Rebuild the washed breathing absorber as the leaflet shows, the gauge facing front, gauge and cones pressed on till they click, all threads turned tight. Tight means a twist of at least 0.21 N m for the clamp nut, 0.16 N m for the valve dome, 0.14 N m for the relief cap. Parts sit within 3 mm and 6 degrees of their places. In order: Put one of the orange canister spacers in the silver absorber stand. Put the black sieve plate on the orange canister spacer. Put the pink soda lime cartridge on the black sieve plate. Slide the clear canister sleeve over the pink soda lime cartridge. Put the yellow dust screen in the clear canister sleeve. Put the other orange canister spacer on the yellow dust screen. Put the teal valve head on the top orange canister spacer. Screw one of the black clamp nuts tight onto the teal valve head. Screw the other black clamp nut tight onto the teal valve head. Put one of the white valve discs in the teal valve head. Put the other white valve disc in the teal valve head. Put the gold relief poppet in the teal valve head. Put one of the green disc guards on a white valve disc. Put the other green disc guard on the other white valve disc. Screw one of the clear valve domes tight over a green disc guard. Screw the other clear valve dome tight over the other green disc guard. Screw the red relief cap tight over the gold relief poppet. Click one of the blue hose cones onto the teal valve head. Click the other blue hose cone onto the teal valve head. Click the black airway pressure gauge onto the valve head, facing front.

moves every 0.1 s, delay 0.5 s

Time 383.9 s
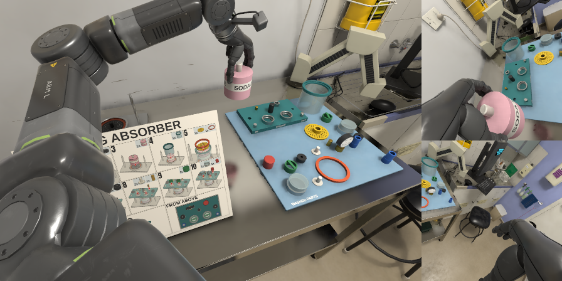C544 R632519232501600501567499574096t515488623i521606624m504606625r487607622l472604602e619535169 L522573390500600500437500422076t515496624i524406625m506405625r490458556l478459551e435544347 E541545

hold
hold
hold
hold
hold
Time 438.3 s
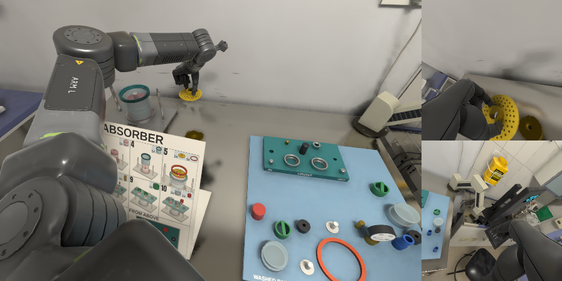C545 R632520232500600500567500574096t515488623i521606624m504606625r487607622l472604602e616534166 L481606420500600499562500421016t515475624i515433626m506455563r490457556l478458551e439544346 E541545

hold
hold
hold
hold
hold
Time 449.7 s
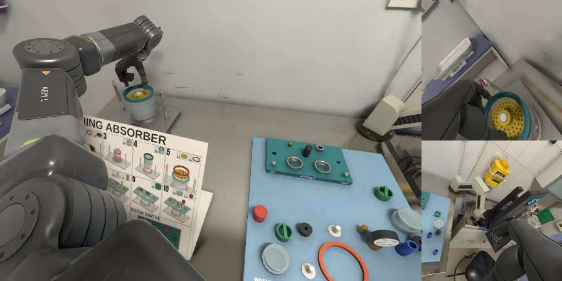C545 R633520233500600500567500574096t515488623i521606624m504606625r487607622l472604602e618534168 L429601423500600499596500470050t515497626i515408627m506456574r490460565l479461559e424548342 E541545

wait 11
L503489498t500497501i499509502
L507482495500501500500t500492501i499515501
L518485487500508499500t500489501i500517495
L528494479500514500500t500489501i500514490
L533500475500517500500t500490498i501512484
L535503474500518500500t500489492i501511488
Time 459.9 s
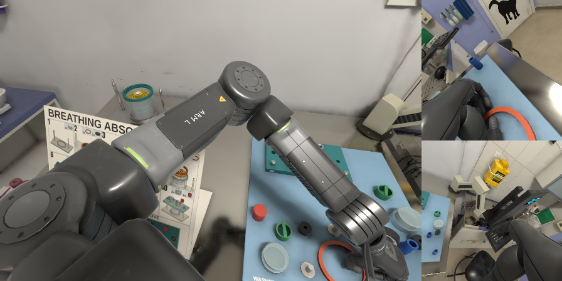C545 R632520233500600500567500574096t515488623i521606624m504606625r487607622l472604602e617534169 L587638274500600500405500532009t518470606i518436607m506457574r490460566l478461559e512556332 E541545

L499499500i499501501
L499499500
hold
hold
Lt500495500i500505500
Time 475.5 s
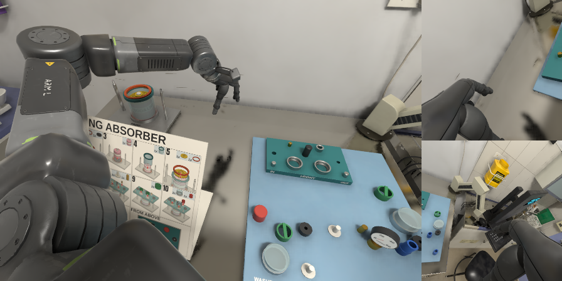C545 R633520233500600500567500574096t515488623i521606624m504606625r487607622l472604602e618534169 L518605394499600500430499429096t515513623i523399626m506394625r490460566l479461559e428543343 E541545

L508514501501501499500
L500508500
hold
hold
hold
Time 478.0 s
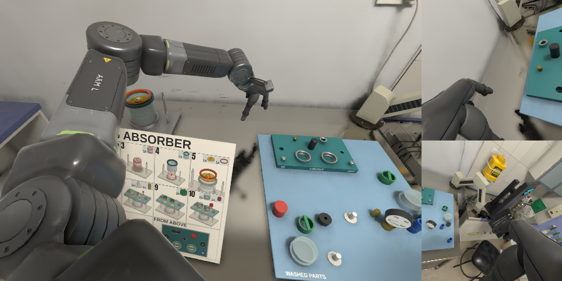C545 R632519233501600500567499574096t515488623i521606624m504606625r487607622l472604602e623534170 L542613395501600500423500436096t515513623i523399626m506394625r490460566l479461559e456544349 E541545

hold
hold
hold
hold
hold
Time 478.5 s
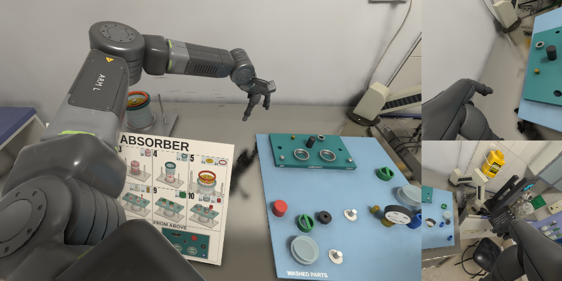C545 R633521233499600500567500574096t515488623i521606624m504606625r487607622l472604602e616535168 L541613394499600500423499436096t515513623i523399626m506394625r490460566l479461559e451543350 E541545

hold
hold
Le504491499
Le506486498
Le508483497
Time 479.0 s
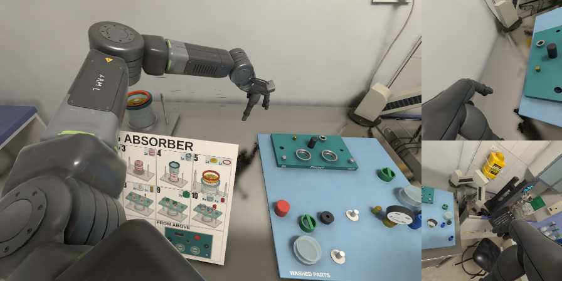C545 R633520233500600500567500574096t515488623i521606624m504606625r487607622l472604602e618534169 L542613395500600500423500436096t515513623i523399626m506394625r490460566l479461559e454544350 E541545

Le509483497
Le509482496
hold
hold
hold
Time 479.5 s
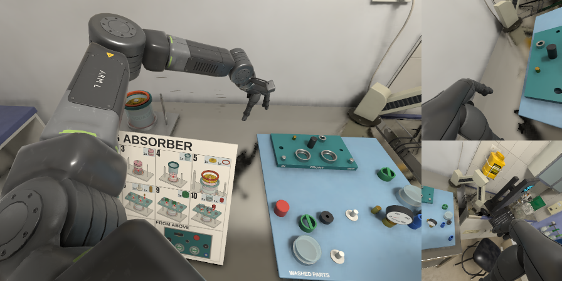C545 R633520233500600500567500574096t515488623i521606624m504606625r487607622l472604602e618534169 L542613395500600500423500436096t515513623i523399626m506394625r490460566l479461559e455540349 E541545

L500490499
L504483497e497500500
L518485492500502500500e505507502
L533493487500504500500e517515504
L543499484500504500500
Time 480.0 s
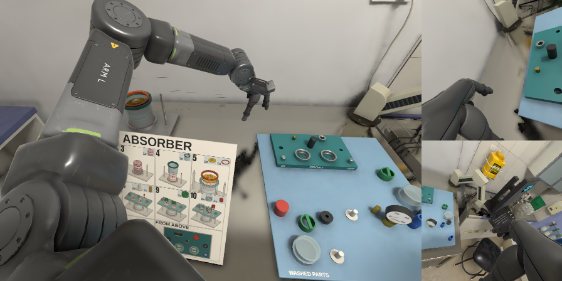C545 R633520233500600500567500574096t515488623i521606624m504606625r487607622l472604602e618534169 L542613395500600500423500436096t515513623i523399626m506394625r490460566l479461559e458534348 E541545

L546502483500504500500
L547502482500504500500
L546502482501504499500
L546502482501504499500e541505492
L545502482500504499500e543507490
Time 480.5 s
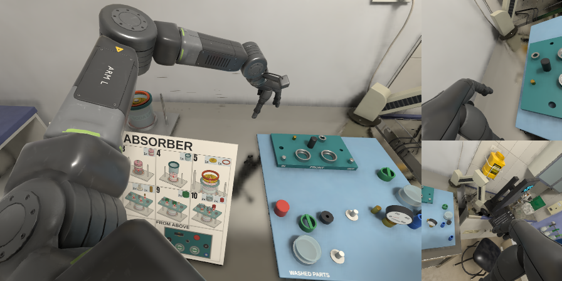C545 R633520233500600500567500574096t515488623i521606624m504606625r487607622l472604602e618534169 L552608391500600500421500439096t515513623i523399626m506394625r490460566l479461559e461537349 E541545

L544502483500504500500e542509487
L542504484501504500500
L534511487501503499500
L523519490500502499500
L511520496
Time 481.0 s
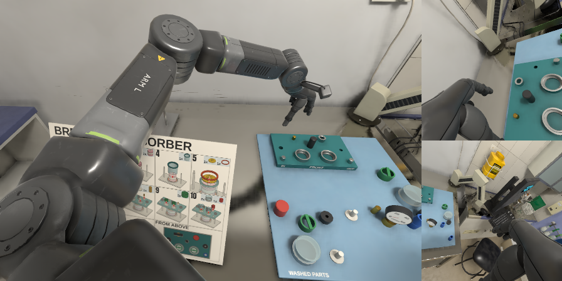C545 R633520232500600500567500574096t515488623i521606624m504606625r487607622l472604602e617534169 L577610381500600500416500445096t515513623i523399626m506394625r490460566l479461559e482541346 E541545

L503516499
L499509500
hold
hold
hold
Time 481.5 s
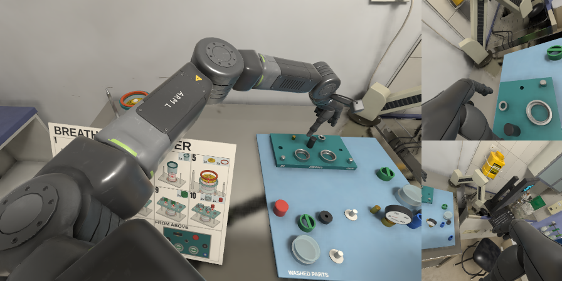C545 R632520233500600500567500574096t515488623i521606624m504606625r487607622l472604602e617534169 L595616374500600500414500450096t515513623i523399626m506394625r490460566l479461559e500548340 E541545

hold
hold
L497498501
hold
hold
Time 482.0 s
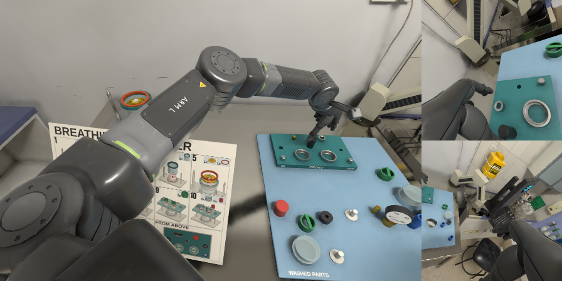C545 R632520233500600500567500574096t515488623i521606624m504606625r487607622l472604602e617534169 L596620374500600500414500450096t515513623i523399626m506394625r490460566l479461559e502552339 E541545

L498499499
hold
L498500500t500497501i500499500m500503501
L499505499t500496501
L499512498t500489503i500503501m500506501r500500498l500499498
L499516498t500497501i500499500m501500500r500500499l500499500
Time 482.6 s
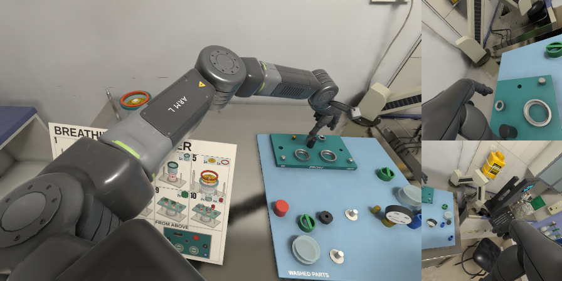C545 R632520233500600500567500574096t515488623i521606624m504606625r487607622l472604602e617534169 L596620374500600500414500450096t515513623i523399626m506394625r490460566l479461559e502552339 E541545

L498517499t500501500m500500499r500501500l500500501
L498515500r500500501
L498512500
L498507499
hold
hold
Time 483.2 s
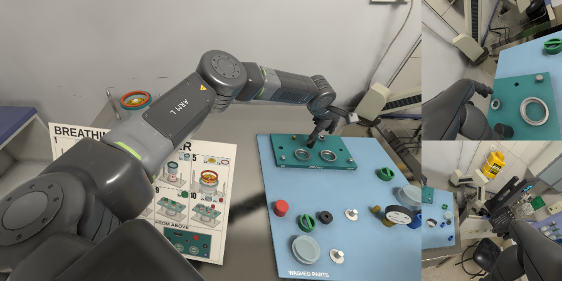C545 R633520233500600500567500574096t515488623i521606624m504606625r487607622l472604602e617534169 L596625373500600500414500450091t515505625i523400626m506398626r490460565l478461558e502554339 E541545

L499499500
hold
Lt500499500i500500499m500504500
Li500505499m500509500
L499499501i500508499m500513500
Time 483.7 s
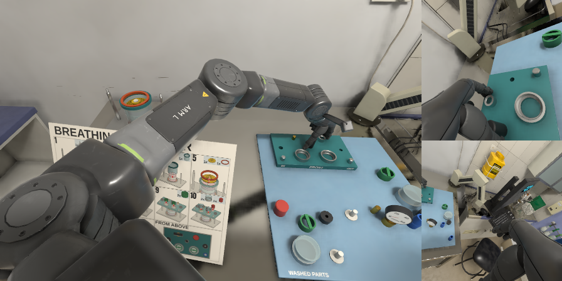C545 R633520233500600500567500574096t515488623i521606624m504606625r487607622l472604602e617534169 L596630373500600500414500450096t515509624i523399626m506397625r490460566l478461560e503558339 E541545

Li501507499m500506500
L499499500500499501500t500498501i501502500m500501501
Lt500478503i500505502m500509500r500500498l501500498
L498498499500500500500t501456500i498515502m500519498r500500497l501500497
Lt503442494i498525500m500526495
Lt502451494i498527500m500528495r500500497l501500497
Li497528500m501529495r500500497
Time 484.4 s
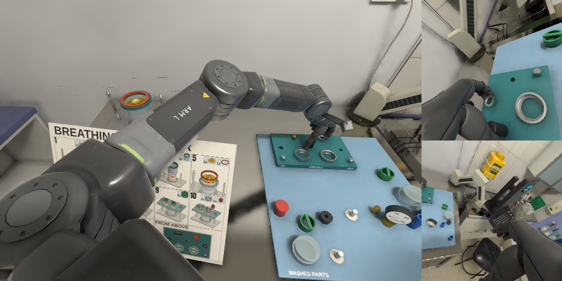C545 R632520233500600500567500574096t515488623i521606624m504606625r487607622l472604602e617534169 L596630374500600500414500450087t515508624i523406625m506406625r490460566l478461560e503558338 E541545

Ll501500498
Lr500500497l500500498
hold
Lt503456494i495525499r500499497l500500498
hold
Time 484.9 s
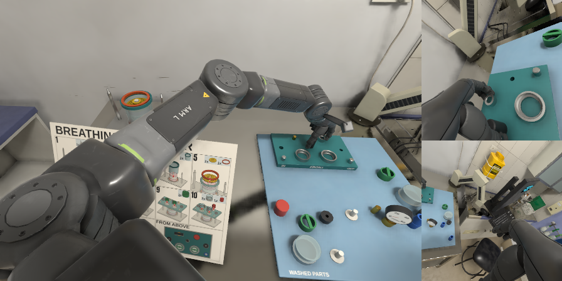C545 R633520233500600500567500574096t515488623i521606624m504606625r487607622l472604602e618534169 L596630374500600500414500449073t515495626i526407626m504406625r490460563l479461557e504558339 E541545

L498497500500500501500r500499498l500499498
L498489500e502490499
L497478500
L492461502i494526499m503530494r499499499l500499499
L483451504
L469452509499501500500
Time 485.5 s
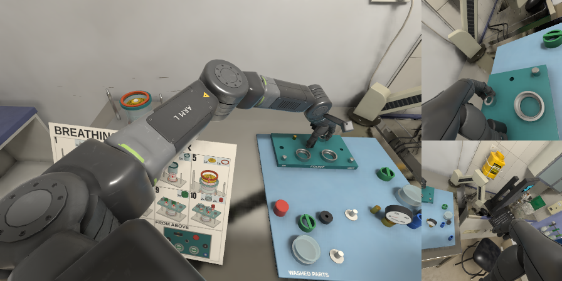C545 R633520233500600500567500574096t515488623i521606624m504606625r487607622l472604602e617534169 L596630374501600500414501449072t515495626i526408627m503406625r490459558l479461553e503558339 E541545

L458463512r500498499l500499499
L452475515499501501500e458484513
L450481515499501501500e458487511
L450483515499501501500e455490508
L450482515499501501500e457494506
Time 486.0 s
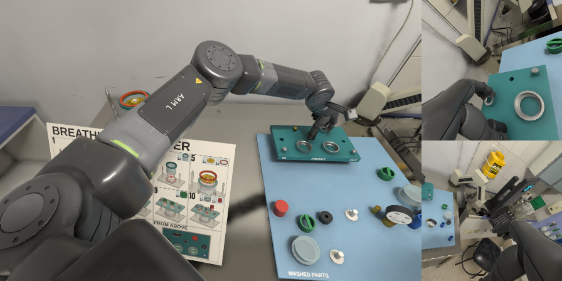C545 R632520232500600500567500574096t515488623i521606624m504606625r487607622l472604602e616534168 L592618374500600501414501449072t516495626i526408627m503406625r490458557l478459551e497548340 E541545

L450482514e458497504
L450482515499501501500e457499501
L450482515499502501500e460499499
L450483514e462501497
L450481515499501501500t502457494i493526499m504530494e462502495
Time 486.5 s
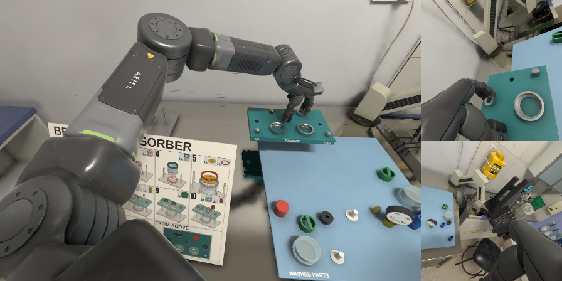C545 R632520232500600500567500574096t515488623i521606624m504606625r487607622l472604602e617534168 L569607383501600501413501451072t516495626i526408627m503406625r490457556l478458550e474540347 E541545

L451483514e467504495
L451482515499501501500e468504493
L451483514e471503492
L452482514499501501500e474505492
L451482514499501501500e477503492
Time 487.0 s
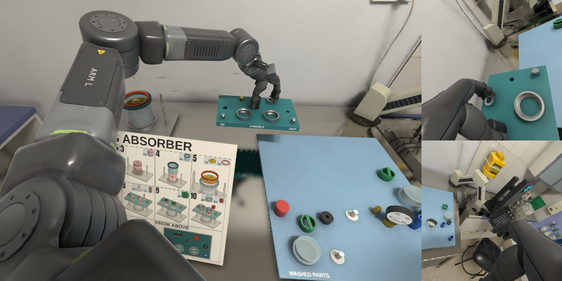C545 R633520232500600500567500574096t515488623i521606624m504606625r487607622l472604602e618534168 L543599392500600502412501453072t515495626i526408627m503406625r490457556l478458550e450539348 E541545

L451482514499501501500
L452482514499501501500
L452482514499501501500
L452482514499501501500
L451482514499501501500
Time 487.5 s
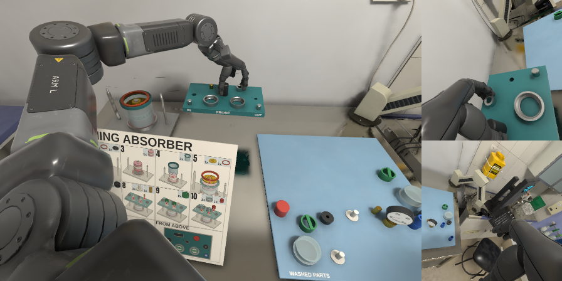C545 R633520232500600500567500574096t515488623i521606624m504606625r487607622l472604602e618534168 L517592401501600501411501455073t515495626i525408627m503406625r490457556l478458550e432542344 E541545

L452482513
L452482513499501502500t501457494i493527498m505531494e498497497
L453481513500502501500e502493500
L456483512e506493503
L459488511e509494505
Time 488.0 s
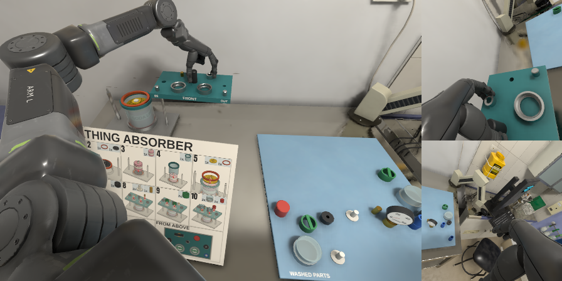C545 R633520233500600500567500574096t515488623i521606624m504606625r487607622l472604602e618534168 L490585410501600501410501456073t515495626i525408627m503406625r490457556l478458550e421545340 E541545

L467501509499501502500e510498504
L476514506e507503503
L487519502e502507501
L496516499t504457494e500506501
L500506498e501501500
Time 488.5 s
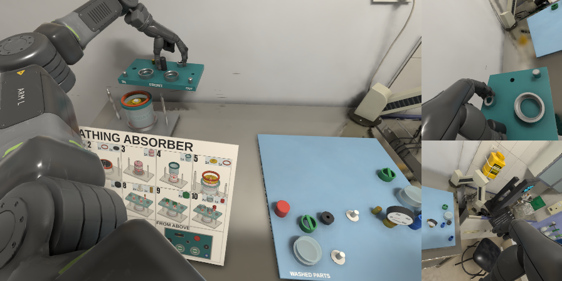C545 R633520232500600500567500574096t515488623i521606624m504606625r487607622l472604602e618534168 L465578419502600501409502459073t514495626i525409627m504406625r490457556l478458550e420545338 E541545

hold
hold
hold
hold
L501496498499500502500
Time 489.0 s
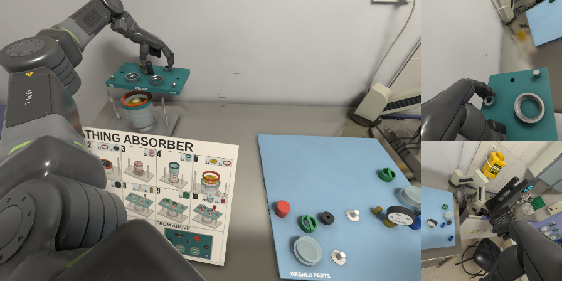C545 R633520232500600500567500574096t515488623i521606624m504606625r487607622l472604602e618534168 L454586422501600500409501459073t513495626i525409627m504406625r490457556l478458550e421547339 E541545

L498495497
L493493494
L485492490
L476494486499499501500
L471496485t504457494m504530494
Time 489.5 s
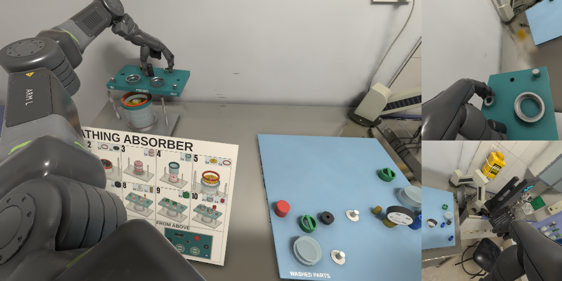C545 R633520232500600500567500574096t515488623i521606624m504606625r487607622l472604602e618534168 L453587422501600501409501459073t514495626i525409627m504406625r490457556l478458550e421547339 E541545

L471498485
L480501488
L491505493
L500504497
L502500499
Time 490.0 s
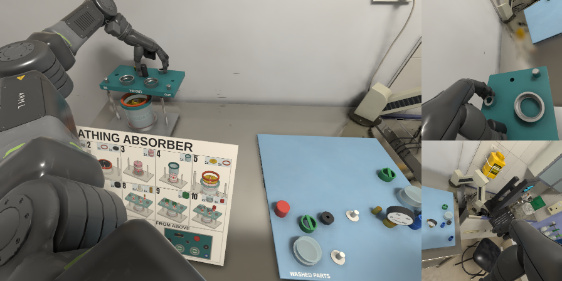C545 R633520232500600500567500574096t515488623i521606624m504606625r487607622l472604602e618534168 L447586420500600500409500459073t514495626i525408627m504406625r490457556l478458550e416548337 E541545

hold
hold
hold
hold
hold
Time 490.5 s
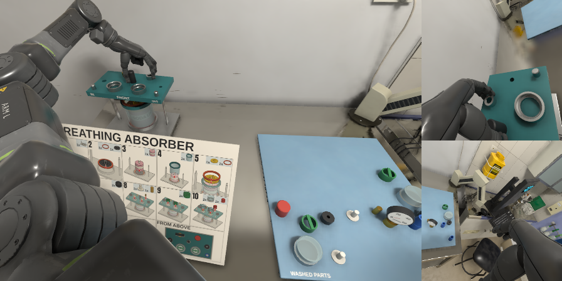C545 R633520232500600500567500574096t515488623i521606624m504606625r487607622l472604602e619534168 L438590416500600500409500459073t515495626i525409627m504406625r490457556l478458550e410551333 E541545

L502495497
L503495496
hold
hold
hold
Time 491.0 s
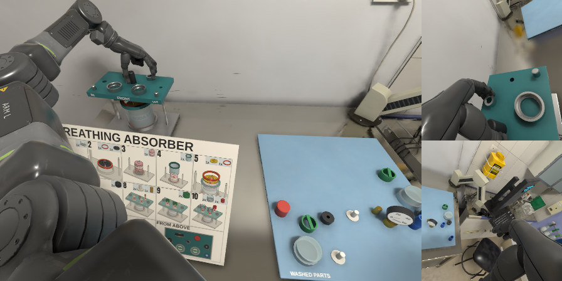C545 R633520232500600500567500574096t515488623i521606624m504606625r487607622l472604602e619534168 L438590416500600500409500459073t515495626i525409627m504406625r490457556l478458550e410551333 E541545

L500496498499500500500
L499497498
L498499499498501499500
L498500499
L499500498499501500500
L501500498
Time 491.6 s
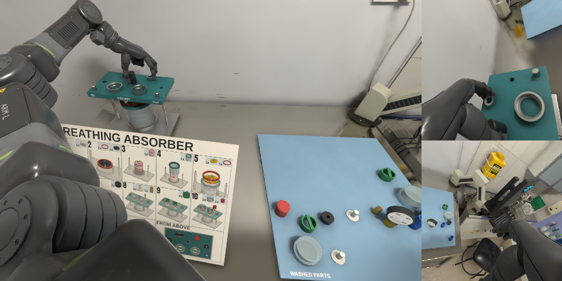C545 R633520232500600500567500574096t515488623i521606624m504606625r487607622l472604602e619534168 L439590415500600500409500459073t515495626i525409627m504406625r490457556l478458550e410551332 E541545

L501501498
L501501498
L501501498
L501500498
L501500498
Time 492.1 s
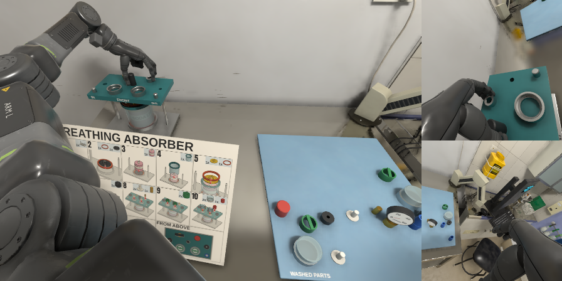C545 R633520232500600500567500574096t515488623i521606624m504606625r487607622l472604602e619534168 L438592415502600499409501460073t515495626i525409627m504406625r490457556l478458550e411552333 E541545

L500501498
L500501498
L500501498
L501500498
L501501498
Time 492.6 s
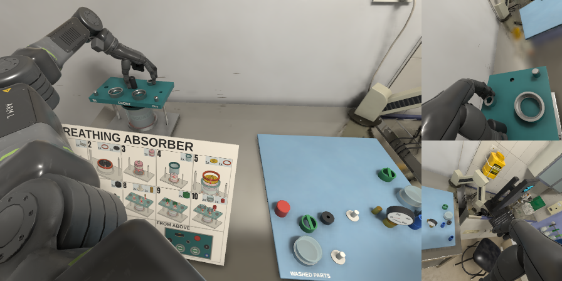C545 R633520232500600500567500574096t515488623i521606624m504606625r487607622l472604602e619534168 L438595415502600499408501460073t515495626i525409627m504406625r490457556l478458550e410552333 E541545

L501501498
L501501498
L501500498
L500501498
L500495499
